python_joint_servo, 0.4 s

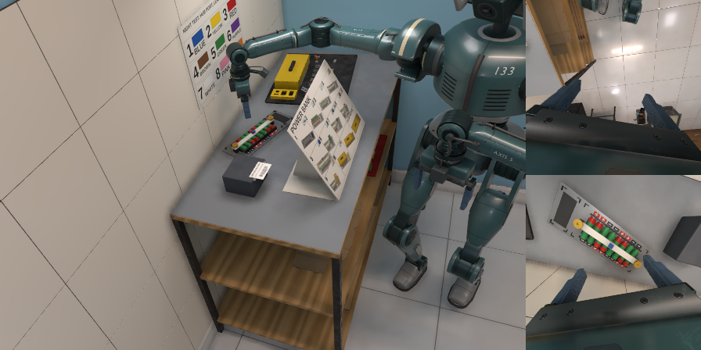R joints 69 88 -68 61 89 -91 14, 341 -691 160, -1 0 -100, 66 75 0, 102. L joints 87 26 -75 106 91 -104 79, 413 68 221, 0 0 -100, 0 100 0, 110. Torso joints 414. Base. Camera 1202 332 1044, -48 -56 -68, -67 73 -13
right.servo_j([1.205, 1.533, -1.185, 1.063, 1.549, -1.585, 0.252])
right.gripper.move(0.102)
left.servo_j([1.511, 0.460, -1.304, 1.845, 1.585, -1.816, 1.381])
left.gripper.move(0.110)
torso.move(0.414)
base.move(0.000, 0.000, 0.000)

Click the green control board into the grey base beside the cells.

right.servo_j([1.206, 1.535, -1.184, 1.067, 1.549, -1.586, 0.255])
left.servo_j([1.511, 0.462, -1.304, 1.846, 1.585, -1.815, 1.379])
base.move(-0.084, -0.034, -0.071)
